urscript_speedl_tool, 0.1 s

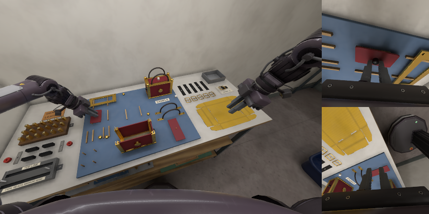R 302 372 303, -34 94 3, -9 0 -100, 17. L -396 548 402, 33 93 18, -44 -2 90, 15. Base. Head 0 50. Camera 588, 0 77 64, 100 0 0

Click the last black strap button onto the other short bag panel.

speedl(in_tool([0.000, 0.000, 0.000, 0.00, 0.00, 0.00]), a=5) # right
rq_move(216) # right
speedl(in_tool([0.000, 0.000, 0.000, 0.00, 0.00, 0.00]), a=5) # left
rq_move(197) # left
set_base([0.000, 0.000, 0.00])
set_head([0.00, 0.00])
